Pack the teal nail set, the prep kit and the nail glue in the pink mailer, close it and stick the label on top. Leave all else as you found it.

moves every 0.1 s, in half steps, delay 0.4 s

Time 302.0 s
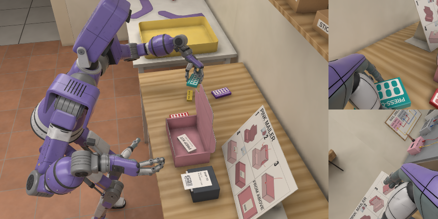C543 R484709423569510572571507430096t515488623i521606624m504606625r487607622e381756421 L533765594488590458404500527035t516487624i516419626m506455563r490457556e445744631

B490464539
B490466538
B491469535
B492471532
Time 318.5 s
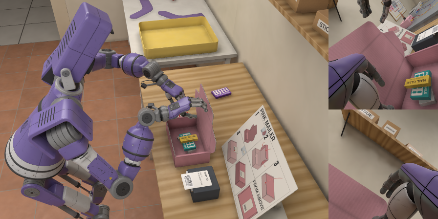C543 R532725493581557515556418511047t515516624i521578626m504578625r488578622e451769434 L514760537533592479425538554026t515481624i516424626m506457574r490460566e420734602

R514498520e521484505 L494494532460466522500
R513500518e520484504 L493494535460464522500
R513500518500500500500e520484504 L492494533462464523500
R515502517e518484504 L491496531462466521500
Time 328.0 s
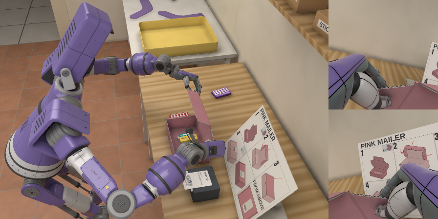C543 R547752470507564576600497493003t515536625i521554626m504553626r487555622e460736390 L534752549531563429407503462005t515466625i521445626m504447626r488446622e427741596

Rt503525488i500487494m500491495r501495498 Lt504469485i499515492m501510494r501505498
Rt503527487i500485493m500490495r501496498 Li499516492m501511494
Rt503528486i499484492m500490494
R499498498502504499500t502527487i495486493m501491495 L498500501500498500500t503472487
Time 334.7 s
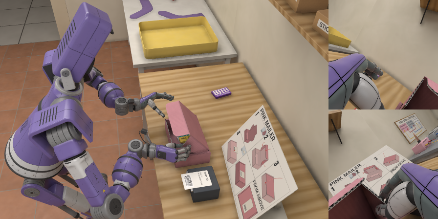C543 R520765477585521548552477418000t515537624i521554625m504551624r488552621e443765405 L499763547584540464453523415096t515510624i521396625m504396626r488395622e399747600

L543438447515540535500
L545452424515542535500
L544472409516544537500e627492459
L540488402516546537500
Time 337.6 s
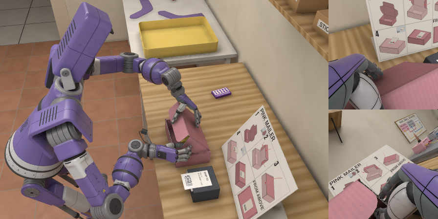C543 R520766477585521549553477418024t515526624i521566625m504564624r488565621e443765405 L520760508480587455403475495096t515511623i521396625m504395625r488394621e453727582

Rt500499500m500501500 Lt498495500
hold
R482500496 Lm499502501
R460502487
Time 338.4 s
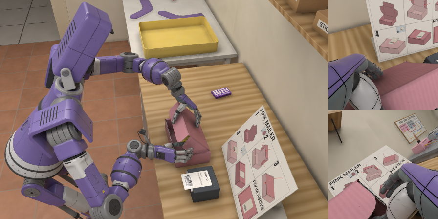C543 R516766476585521549553477418046t515516624i521577625m504577625r488578622e440765403 L520760508480587455403475495096t515508623i521396625m504395625r488395621e453727582

R502488428453488501500e495418418
R490488436450488503500 Lt500497500r499504501
R476488443447488502500 Lm500501500
R462488447449486501500
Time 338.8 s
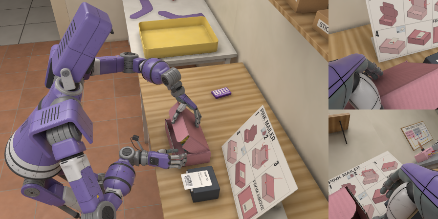C543 R512765464582532547557460428046t515516624i521577625m504577625r488578622e438755389 L520760508480587455403475495096t515509623i521396625m504396625r487395621e453727582

R469492455452486502500 Lt500497501
R483498462449486501500
R496510473449488501500
R504522482447488502500
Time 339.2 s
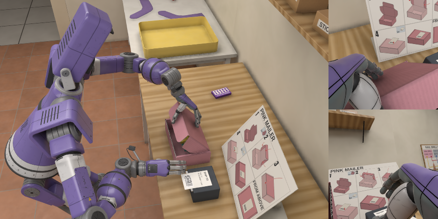C543 R507763450578549539563438454046t515516624i521577625m504577625r488578622e434737374 L520760508480587455403475495096t515509623i521396625m504395625r487395621e453727582

R516528487450486503500 Lr499504501
R527530487452486502500
R522520491464490500500
R510508497
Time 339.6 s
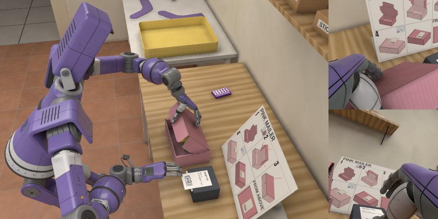C543 R505766443574563524567426488046t515516624i521577625m504577625r488578622e431726368 L520760508480587455403475495096t515509623i521396625m504396625r487395621e453727582

hold
hold
hold
hold
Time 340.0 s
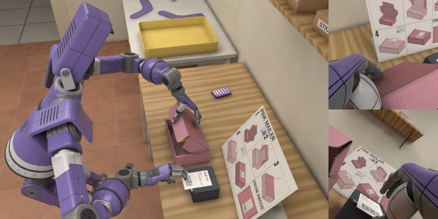C543 R509770441572568513567427512046t515516624i521577625m504577625r488578622e432724368 L520760508480587455403475495096t515509623i521396625m504396625r487395621e453727582

Lm501501501
R500498500
hold
hold
Lm500501500
Lm499501500
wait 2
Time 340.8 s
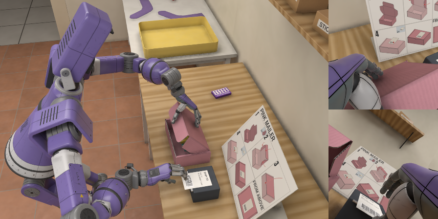C543 R509770441572568513567427511046t515516624i521577625m504577625r488578622e432724368 L520760508480587455403475495096t515509623i521396625m504396626r487395621e453727582

hold
Lt500484502
Lt500478501
Lm500502500
Lt500489500m500503500r499505502
Lt500496500r499506502
Lm499503500
Lm499502500r499505501
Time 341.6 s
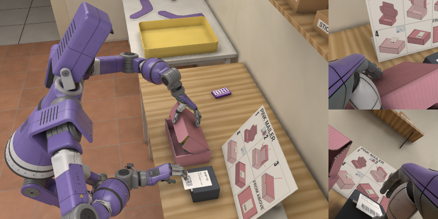C543 R509770441572568513567427511046t515516624i521577625m504577625r488578622e432724368 L520760508480587455403475495086t515497624i521396625m504395625r487395621e453727582

hold
hold
hold
Lt503483500
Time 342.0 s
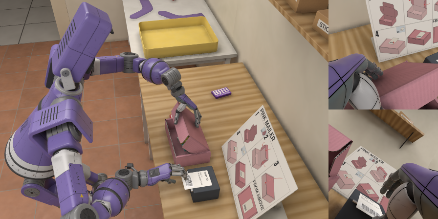C543 R509770441572568513567427511046t515516624i521577625m504577625r488578622e432724368 L520760508480587455403475495085t515497624i521396625m504396625r488395622e453727582

Lt504474500
hold
Lt502484500m499503500r499506502
Lt501493500m499504501r499507502
hold
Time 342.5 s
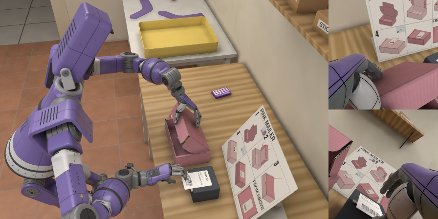C543 R509770441572568513567427511046t515516624i521577625m504577625r488578622e432724368 L520760508480587455403475495078t516489625i521396625m504395625r488395621e453727582

Lt500496500m499503501
hold
hold
hold
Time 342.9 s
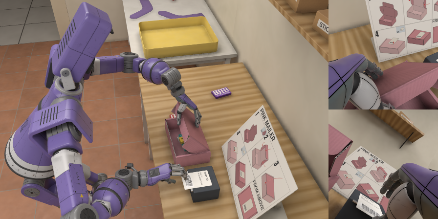C543 R509770441572568513567427511046t515516624i521577625m504577625r488578622e432724368 L520760508480587455403475496071t516482626i521396625m504396625r488395622e453727582

R511516499t500503500i500498500m500497500r500497500 L488516499503500492500
R520530499t500505500i500496500m500495500r500495500 L481526498505500479500
R523534502t500505500i500496500m500495500r500495500e515522513 L477530498504498476500
R523532502498502501500t500504500i500496500m500495500r500495500 L479530497504498476500
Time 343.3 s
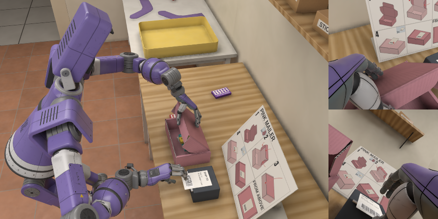C543 R509770441572568513567427511046t515516624i521577625m504577625r488578622e432724368 L520760508480587455403475495072t516483626i521396625m504396625r488395622e453727582

R525522501t500504500i500496500m500495500r500495500 L481530498504498476500
R521512503t500504500i500496500m500495500r500495500 L483530497503498479500
R514502502t500504500i500496500m500495500r500495500 L486530498504500480500
R505500502t500504500i500496500m500495500r500495500 L487530500504500480500
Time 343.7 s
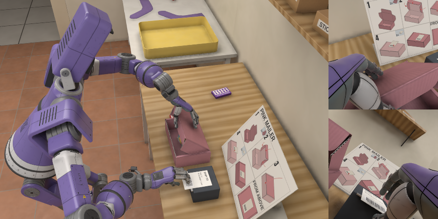C543 R514777441572568512567427511036t515521624i521573625m504571625r488572622e434729370 L517765508497591458400495495072t516483626i521396625m504396625r488395622e447732586

Rt500504500i500496500m500495500r500495500 L488528499503498483500
Rt500504500i500496500m500495500r500495500 L490526498501498484500
Rt500505500i500496500m500495500r500495500 L493526499502498486500
Rt500505500i500496500m500495500r500495500 L494522501502500490500
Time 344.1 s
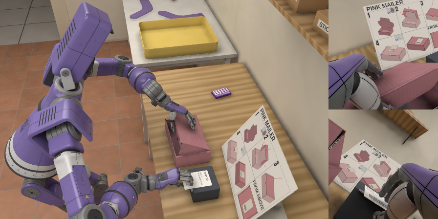C543 R517778441572568512567427512026t515526624i521568625m504565625r488565622e436731372 L514770507514591461401514495072t516483626i521396625m503396625r488395622e441737588

Rt500505500i500496500m500495500r500495500 L496516500500500496500
Rt500505500i500496500m500499500r500495500
Rt500505500i500496500r500495500
Rt500502500i500496500r500495500
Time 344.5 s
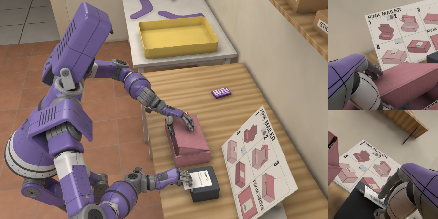C543 R517778441572568512567427512014t515531624i521563625m504559626r488559622e436731372 L513773507526589463404526496072t516483626i521396625m503396625r488395622e437743588

Rt500500499i500496500
Ri500495500r500499499
Ri500495500r500500499
Rt501510498i500497499m500497499r500498499
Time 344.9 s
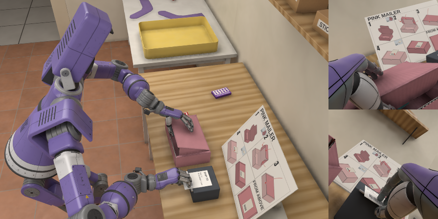C543 R517778441572568512567427512009t515534625i521558625m504559626r488554622e435731372 L513774507527589463404528496072t516483626i521396625m503395625r487395622e436743588

Rr500499500
Rm500498499
Rt501507498i500496498r500498499 L501506502499498507500t500496500m500502501r499505501
Rm500497499 L504498503496498520500t500499500m500501500r500502501e519476502
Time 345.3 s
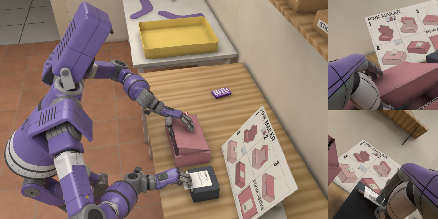C543 R517778441572568512567427512008t515533624i521555626m504557625r488553621e436731372 L513774507527589463404528496072t516483626i521396625m503395625r487395622e436743588

Rt500507498i499495498r501497499 L504492503493498530500t500501500m499500500r500499500
Rt500507498i499494498m500496499 L504494503495500525500i500498500m500499500
Rt500508498m500496498 Lt500499500i500497499
R504500500t501509497i500493497r500497498 Lt500499500i500497499
